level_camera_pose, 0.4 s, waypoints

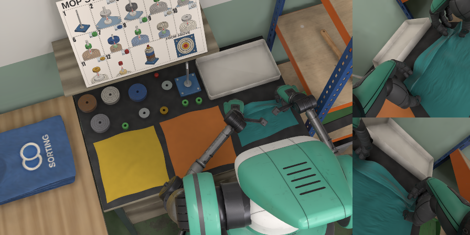R 354 1694 814, 0 100 2, -31 -2 95, 32, tips 15 20 124, 20 61 123, 4 73 124, -13 70 122, -28 71 109. L 176 1693 757, 1 100 2, -9 2 -100, 59, tips 15 -12 125, 21 -86 125, 4 -86 125, -12 -49 122, -28 -90 109. Base. Camera 1709, -4 91 41, 100 4 0
R588924454500600502469498595032t500500500i500500500m500500500r500500500l500500500 L544923439501600502491502400059t500500500i500500500m500500500r500500500l500500500 B500500500

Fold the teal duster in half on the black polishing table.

R588925454500600501468499595000t504535489i499477495m500482498r500486500l500487500 L543925439501600501491501400000t504457488i499525497m500514497r500472500l500501500
